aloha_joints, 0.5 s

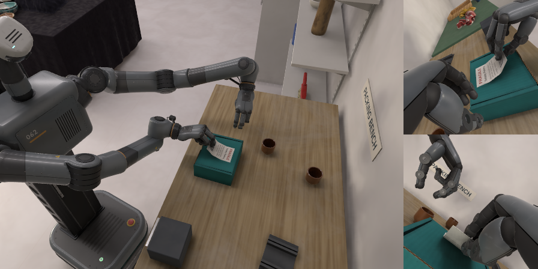R joints 87 -11 -101 66 3 -73 115, 527 350 117, 65 22 -73, 68 25 69, 0, tips 17 38 123, 24 52 125, 6 50 122, -14 43 57. L joints 41 59 3 56 92 -104 -66, 573 491 139, -4 -15 -99, -44 89 -12, 24, tips 17 -26 124, 25 -67 125, 6 -67 124, -13 -40 67. Torso joints 589. Base. Camera 871 -308 941, -35 60 -72, 86 50 0
[0.710, 1.022, 0.053, 0.986, 1.601, -1.821, -1.157, 0.25, 0.017, -0.026, 0.124, 0.025, -0.067, 0.125, 0.006, -0.067, 0.124, -0.013, -0.040, 0.067, 1.525, -0.191, -1.762, 1.155, 0.046, -1.274, 2.000, 0.00, 0.017, 0.038, 0.123, 0.024, 0.052, 0.125, 0.006, 0.050, 0.122, -0.014, 0.043, 0.057, 0.589, 0.000, 0.000, 0.000]

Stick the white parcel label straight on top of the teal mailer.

[0.620, 0.935, 0.093, 1.167, 1.636, -1.740, -1.047, 0.25, 0.017, -0.027, 0.123, 0.025, -0.067, 0.125, 0.006, -0.067, 0.124, -0.013, -0.040, 0.067, 1.525, -0.191, -1.761, 1.156, 0.046, -1.273, 2.000, 0.00, 0.017, 0.043, 0.121, 0.024, 0.047, 0.123, 0.006, 0.046, 0.119, -0.013, 0.042, 0.056, 0.589, 0.000, 0.000, 0.000]
